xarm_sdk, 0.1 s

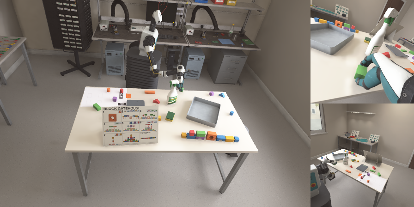R 505 -512 44, 30 -28 -91, -20 -95 23, 32, tips 16 22 125, 24 69 126, 6 69 125, -10 40 61, -21 40 54. Base. Camera 462 -2289 1256, -9 77 -63, 98 20 10
arm.set_servo_cartesian([505.5, -511.6, 44.2, 166.0, -20.1, -7.1])
arm.set_gripper_position(280)
arm.move_thumb(15.9, 22.3, 124.5)
arm.move_index(23.9, 68.8, 125.6)
arm.move_middle(6.3, 69.2, 125.2)
arm.move_ring(-9.7, 39.7, 60.7)
arm.move_little(-20.6, 39.8, 54.3)
base.move(0.0, 0.0, 0.0)

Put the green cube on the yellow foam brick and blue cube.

arm.set_servo_cartesian([505.5, -527.8, 95.1, 166.1, -20.2, -5.9])
arm.set_gripper_position(152)
arm.move_thumb(15.9, 30.4, 122.5)
arm.move_index(23.6, 64.0, 124.6)
arm.move_middle(5.7, 65.2, 124.0)
arm.move_ring(-9.7, 39.7, 58.6)
arm.move_little(-20.6, 39.8, 52.5)
base.move(0.0, -0.1, 0.0)
